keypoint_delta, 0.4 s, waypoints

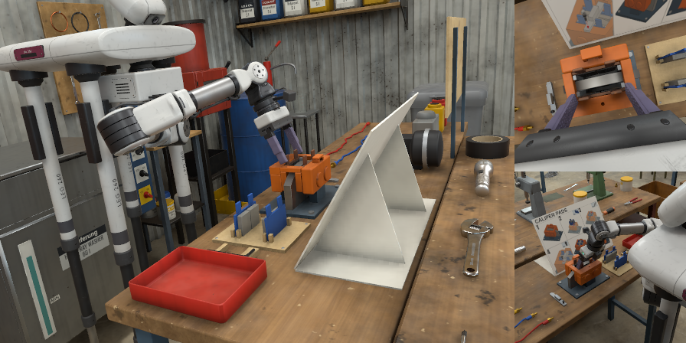R 58 271 1071, 35 91 -20, -48 0 -87, 86. Base. Camera 400, -3 28 96, 99 11 0

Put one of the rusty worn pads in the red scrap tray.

R500500500488500478512500522 B500500500
